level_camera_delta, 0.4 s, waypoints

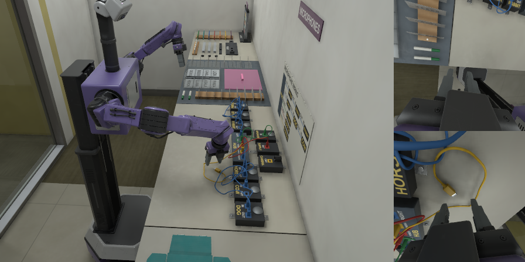R 75 899 1142, -14 96 25, -94 -5 -34, 50. L -90 688 1811, 19 95 -23, -12 -21 -97, 28. Base. Camera 951, 0 54 84, 100 0 0

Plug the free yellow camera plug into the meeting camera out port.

R507485493553473525500 L500500500 B500500500
